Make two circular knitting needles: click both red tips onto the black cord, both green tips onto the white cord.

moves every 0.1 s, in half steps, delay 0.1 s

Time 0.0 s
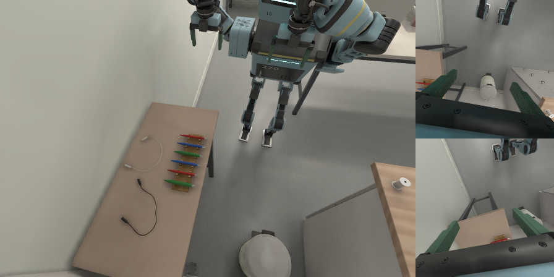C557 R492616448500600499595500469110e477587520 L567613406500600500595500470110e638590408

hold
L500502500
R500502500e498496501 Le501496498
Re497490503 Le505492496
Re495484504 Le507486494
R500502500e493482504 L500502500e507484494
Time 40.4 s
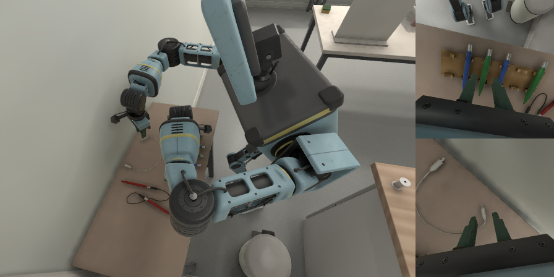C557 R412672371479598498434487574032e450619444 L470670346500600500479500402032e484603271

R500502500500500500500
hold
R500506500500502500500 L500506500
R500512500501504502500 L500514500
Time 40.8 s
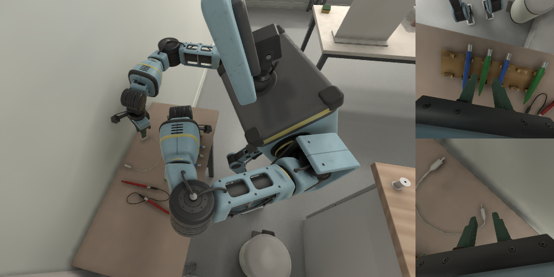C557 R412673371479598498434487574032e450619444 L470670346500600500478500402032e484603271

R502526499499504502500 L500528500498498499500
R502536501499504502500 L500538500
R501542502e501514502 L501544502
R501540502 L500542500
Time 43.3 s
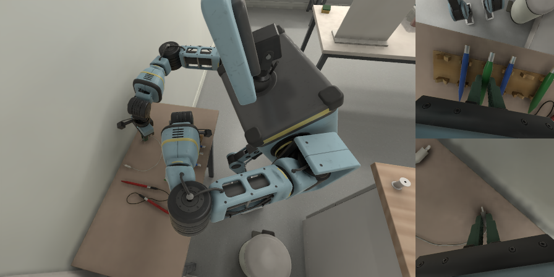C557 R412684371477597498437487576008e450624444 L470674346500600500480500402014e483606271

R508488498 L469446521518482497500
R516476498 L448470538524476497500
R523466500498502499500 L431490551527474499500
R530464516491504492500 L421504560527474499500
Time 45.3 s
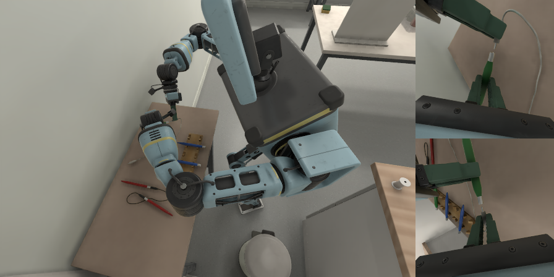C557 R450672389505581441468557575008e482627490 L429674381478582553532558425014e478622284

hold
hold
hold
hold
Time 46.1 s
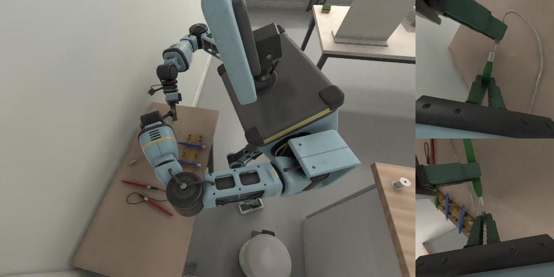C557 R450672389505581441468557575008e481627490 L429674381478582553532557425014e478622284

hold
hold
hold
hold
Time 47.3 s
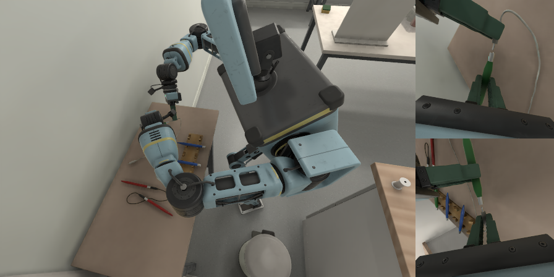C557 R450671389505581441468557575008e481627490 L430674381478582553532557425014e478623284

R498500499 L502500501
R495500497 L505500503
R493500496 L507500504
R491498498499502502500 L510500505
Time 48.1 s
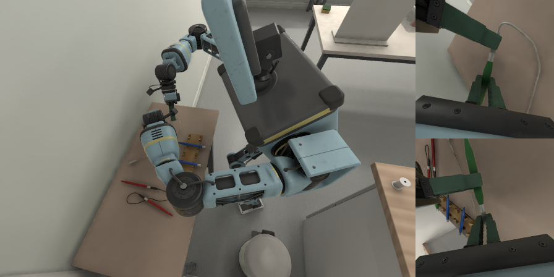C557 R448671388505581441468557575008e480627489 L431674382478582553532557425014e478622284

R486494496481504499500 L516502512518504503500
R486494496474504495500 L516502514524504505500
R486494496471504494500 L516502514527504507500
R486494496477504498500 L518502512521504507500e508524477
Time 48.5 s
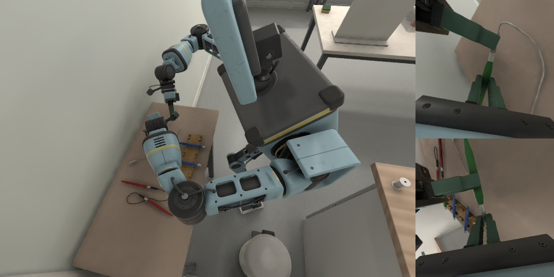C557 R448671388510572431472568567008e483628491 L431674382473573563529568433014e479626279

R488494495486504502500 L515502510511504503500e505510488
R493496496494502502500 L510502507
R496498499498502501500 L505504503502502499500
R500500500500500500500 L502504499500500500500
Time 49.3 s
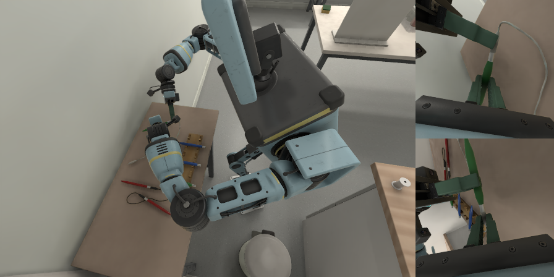C557 R448671388511566426473574562008e485630492 L431674382472568568527574438014e481629275

hold
hold
L498500499498500501518
hold
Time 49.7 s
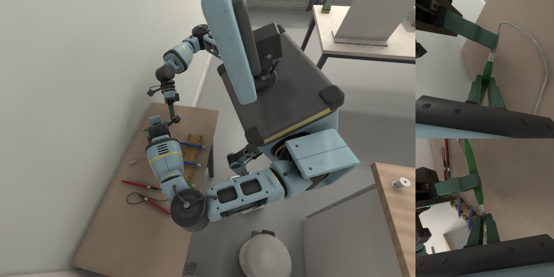C557 R448671388511566426473574562008e485630492 L431674381471567568527574438022e481629275

hold
hold
hold
L501496496
L504492491
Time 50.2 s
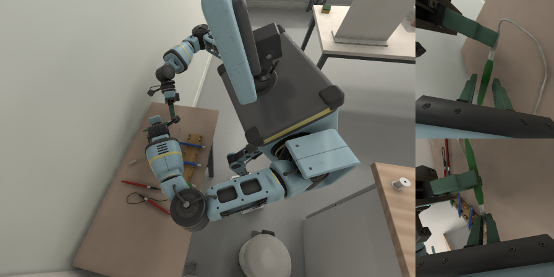C557 R448671388512566426473574562008e485630492 L431674381471568568526574438032e481629275

L509484481
L513480473495504497500
R501502504507500504500 L518482460486512496500
R500504508517498508500 L524486447479518491500
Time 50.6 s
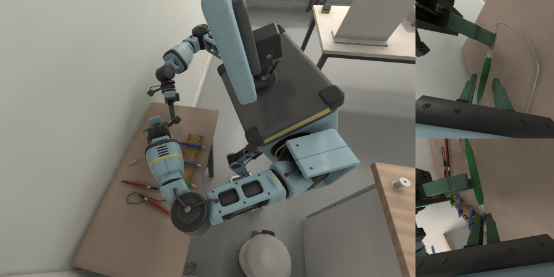C557 R448671388511567426473573563008e485629492 L433671377473570566526572435032e482626270

R502508514526498509500 L533492432474520491500e512466468
R504510520530498512500e489484497 L540500420473522491500e517466464
R503512524531498514500e490482495 L542504413471522494500
R502512529529498515500 L543502411471522494500
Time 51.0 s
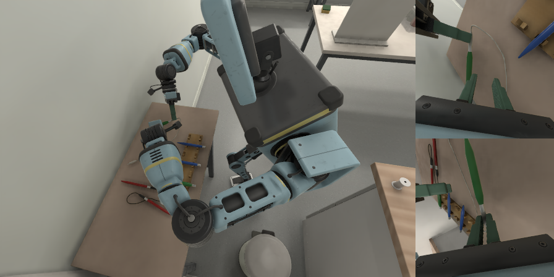C557 R449673391507578438468560573008e483628492 L439670364485581557520559422032e484621265

R502518530531498514500 L543504409471522494500
R503516532531498514500 L543502409472522496500
R502514530531496514500 L543502409470522498500e528468461
R502514530531496514500 L545504408470522498500
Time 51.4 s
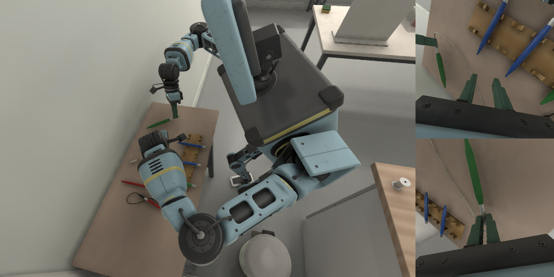C557 R449677398498592460461536585008e481625490 L449670342497592538507538408032e491614254

R502514529531498514500 L543504409470520498500
R503514526529498515500 L543506409469520501500
R502512520529498515500 L538502416470522502500
R500514515527498513500 L533502426471522502500e525472478
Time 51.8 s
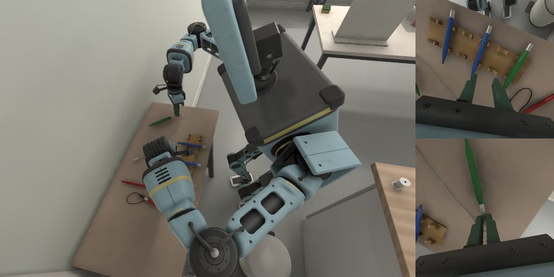C557 R450679404490597479457515589008e479625489 L457670325501598520494520402032e496611248

R500514508517498508500e480500483 L522502446474518503500
R501514504e494500493 L513500467478514504500
R501508502501500502500 L506498486488508501500
R501508502500500500518
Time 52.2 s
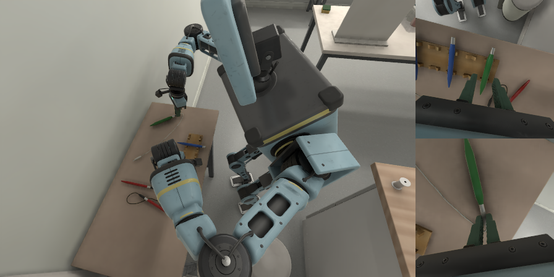C557 R450682406484598492456500590008e476626486 L463670312500600500479500402032e500605245

R500504500
hold
hold
hold
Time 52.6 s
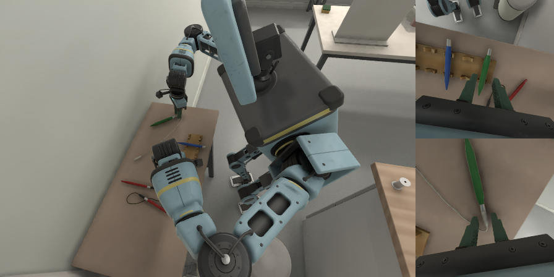C557 R450683406484598492456500590026e476626486 L463670312500600500479500402032e500605245

hold
hold
hold
hold
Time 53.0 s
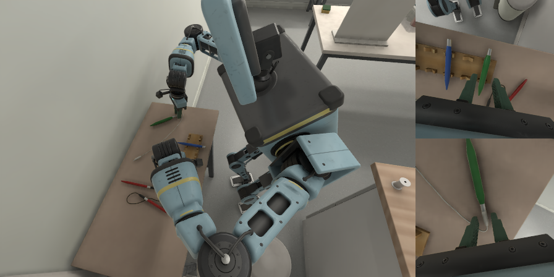C557 R450683406484598492456500590026e476626486 L463670312500600500479500402032e500605245

hold
R500494500
R500486500
R499476498
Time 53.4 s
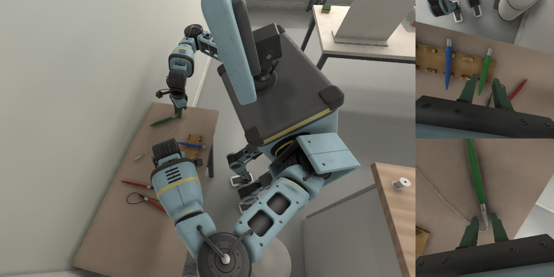C557 R450683406484598492456500590026e476626486 L463670312500600500479500402032e500605245

R496468493502500501500
R486470479502498501500
R474478462504496501506
R462486440504494501500
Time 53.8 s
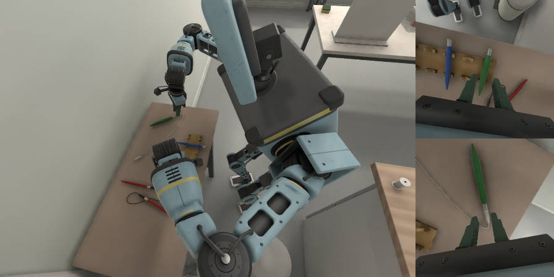C557 R448676403483598493455499589027e471624481 L463670312500600500479500402032e500605245

R451492424504494501500
R445496418504494501500e437492412
R444496414504494501500
R444496414505494503500
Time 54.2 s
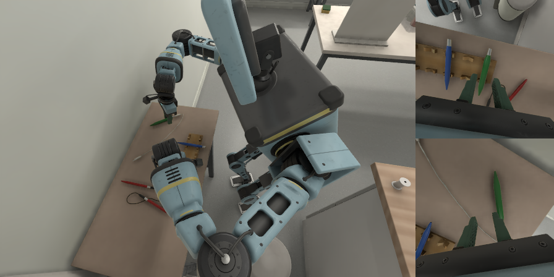C557 R437675387483598495451496587032e457623463 L463670312500600500479500402032e500605245

R446496413505494503500
R444496414505494503500
R444496412
R444496412503496503500
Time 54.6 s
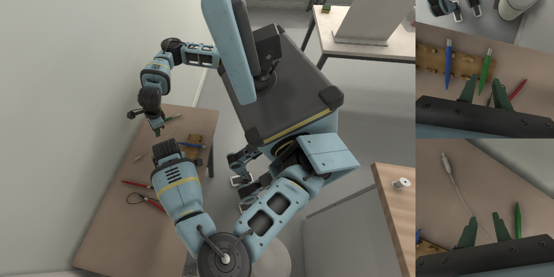C557 R426674368483598499448492585032e449622442 L463670312500600500479500402032e500605245

R444496414503494503500
R448496421503494503500e492488407
R455496432503494503500
R467496451503494503500
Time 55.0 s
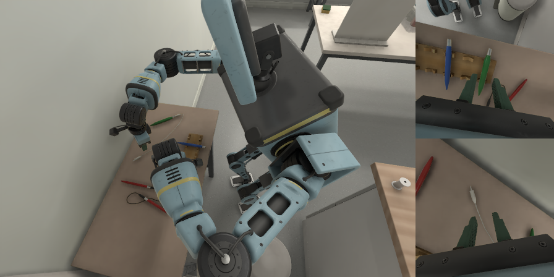C557 R414673350482598501445489583032e447620421 L463670312500600500479500402032e500605245

R479498471502496501500
R488498487
R497500497
hold
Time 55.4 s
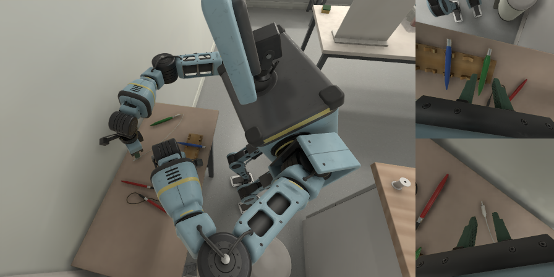C557 R410672345481598502443487581032e448620416 L463670312500600500479500402032e500605245

hold
R498506501501500502500 L500506500
R496514501499500502500 L500514500
R494526502497500503500 L502528499
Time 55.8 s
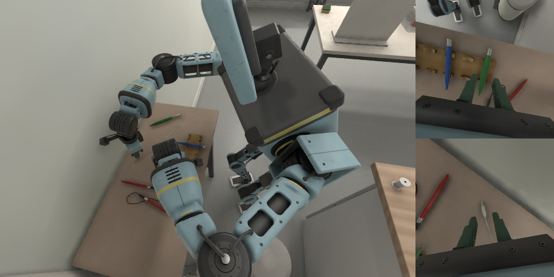C557 R410673345480598502443487581032e448621416 L463671312500600500479500402032e499606245

R492536502497502505500 L502540499
R496540501 L500544500
R499540498 L500542500
R500530500 L500532500
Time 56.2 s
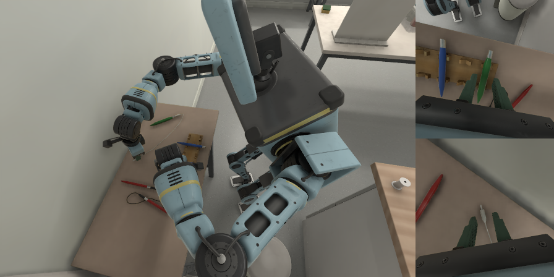C557 R409681345478597501444487582032e448626417 L463679312500600500479500402032e498611245

R500518500 L500520500
R500508500 L500510500
hold
hold
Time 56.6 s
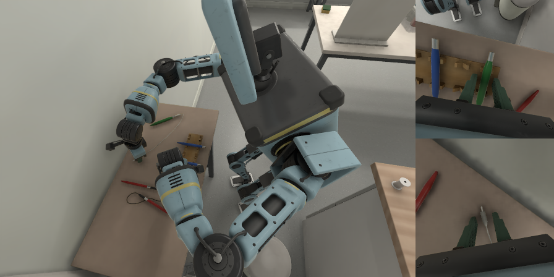C557 R409684345478597500444487582032e448627417 L463683312500600500479500402032e498612245

hold
R500502500
R500500500500500500481 L500500500500498500468
hold
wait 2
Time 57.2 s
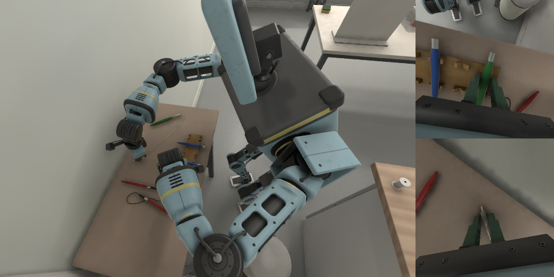C557 R409684345478597500444487582013e448627417 L463683312500600500480500402015e498612245

L500498500
R500500500 L500492500
R500502500500500500487 L500482500
L500468500
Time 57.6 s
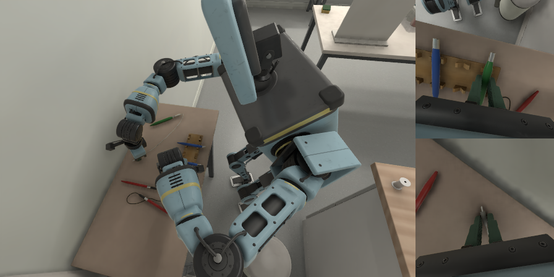C557 R409684345478597500444487582013e448627417 L463682312500600500480500402014e498611245

R500500500 L500460500
R502494499 L500464500
R506484498 L498476501
R510470497 L489488505506494500500
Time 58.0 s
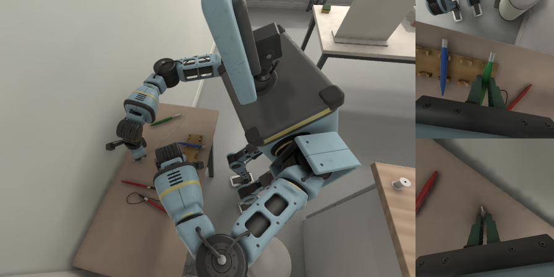C557 R409684345478597500444487582008e448627417 L463675312500600500480500402014e499609245

R516458498498500499500 L479496512512486499500
R523456502491502492500e498478521 L461500524518480497500
R529458506484502486500 L443500535522476498500
R535472515476504482500 L427500544523474500500e476514526
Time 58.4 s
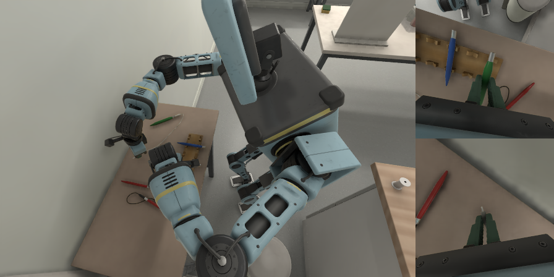C557 R413676344480598498444490582008e447623419 L459674315501600508488508401014e498610245

R541484521472506481500 L419500550523474500500
R548496528470506482500 L415500551523474502500
R550500529469504480500 L415502551523474502500
R548500530471504479500 L414500549522474504500
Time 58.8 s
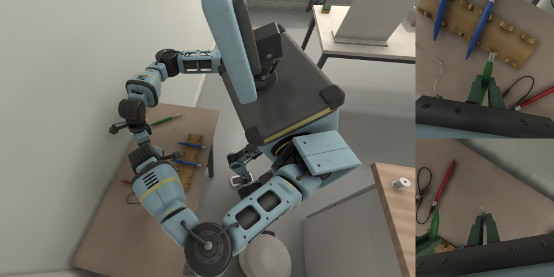C557 R422671349491597479447514584008e448625434 L442674325498597525507525403014e492614252

R548500530472506481500 L417498551523474506500
R548500528470506482500 L421500550523474506500e476518540
R543498525470504482500 L428500546523472508500
R532498516472504483500 L446498538521472509500
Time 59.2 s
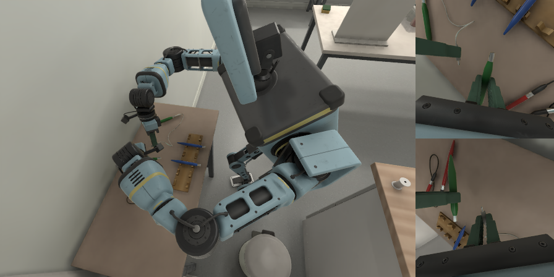C557 R433671356505589455455542579008e455635455 L422674337488591541527542413014e485620263

R520498503475504484500 L465498531519474509500
R508500491483504490500e511514518 L486500525517478510500
R500500485493502496500e499502498 L497500518514484506500
R499500488 L503498512507492504500
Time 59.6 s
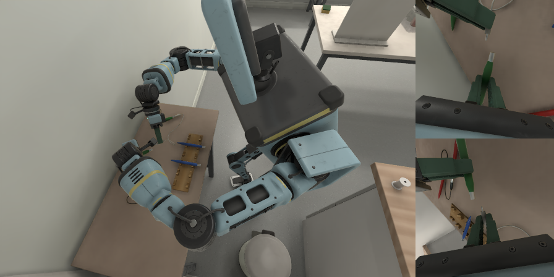C557 R437671356511581442461557572008e458638460 L416674343476584549537554425014e485623263

R498502492 L502500506
hold
R499500498
hold
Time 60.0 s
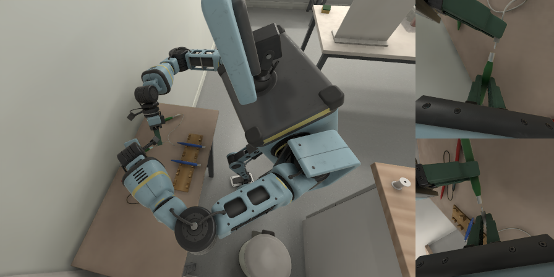C557 R436671355511581442461557572008e457638458 L416674345473582550539557428014e486623262

hold
L502500501
hold
R498498501 L502502501
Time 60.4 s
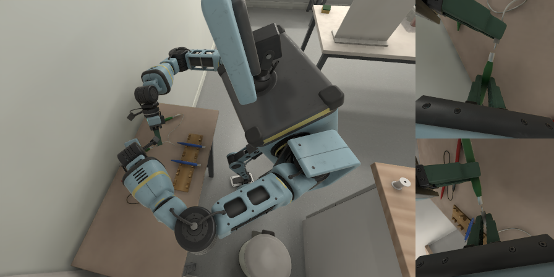C557 R436671354511581442461557572008e457638458 L417674345473582550539557428014e486623262

R496498499 L504502501
R493498498 L507502502
R493500496 L507500502
R491498496499500502500 L508500506501500498500
